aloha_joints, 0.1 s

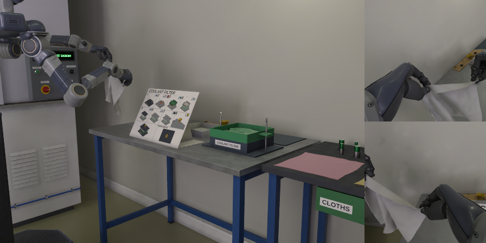R joints 50 42 -61 93 55 -40 34, 618 -121 1166, 31 73 -61, 94 -15 30, 0, tips 13 42 124, 22 47 124, 3 48 126, -13 47 122, -27 49 109. L joints 33 105 -92 98 43 -48 76, 614 28 1281, 45 -18 -87, -84 24 -48, 0, tips 14 -39 124, 22 -51 126, 9 -54 127, -13 -47 122, -28 -49 109. Torso joints 737. Base. Camera -513 -1880 1270, 67 72 -17, 73 -68 -1
[0.574, 1.828, -1.611, 1.707, 0.751, -0.841, 1.322, 0.00, 0.014, -0.039, 0.124, 0.022, -0.051, 0.126, 0.009, -0.054, 0.127, -0.013, -0.047, 0.122, -0.028, -0.049, 0.109, 0.868, 0.724, -1.065, 1.620, 0.964, -0.701, 0.587, 0.00, 0.013, 0.042, 0.124, 0.022, 0.047, 0.124, 0.003, 0.048, 0.126, -0.013, 0.047, 0.122, -0.027, 0.049, 0.109, 0.737, 0.000, 0.000, 0.000]

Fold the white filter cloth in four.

[0.599, 1.815, -1.614, 1.736, 0.741, -0.847, 1.331, 0.00, 0.021, -0.082, 0.098, 0.018, -0.026, 0.113, 0.005, -0.039, 0.118, -0.013, -0.048, 0.122, -0.028, -0.049, 0.109, 0.881, 0.761, -1.074, 1.669, 0.914, -0.757, 0.581, 0.00, 0.022, 0.085, 0.096, 0.017, 0.023, 0.111, 0.006, 0.034, 0.118, -0.013, 0.047, 0.122, -0.027, 0.049, 0.109, 0.737, 0.000, 0.000, 0.000]
